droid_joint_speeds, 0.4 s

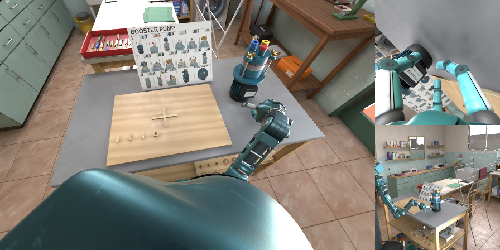R joints 9 21 116 14 -68 -151, 613 20 60, 51 45 -73, -85 41 -34, 54, tips 0 -47 152, 5 3 151, -46 26 157. Torso joints 488. Base. Head 34 57. Camera 87 39 590, 45 31 -84, 56 -83 0

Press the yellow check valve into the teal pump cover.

[0.02, -0.01, 0.05, 0.01, -0.04, 0.00, 0.64, 0.000, 0.000, 0.000, 0.000, 0.000, 0.000, 0.000, 0.000, 0.000, 0.000, 0.000, 0.000, 0.000, 0.00, 0.00]
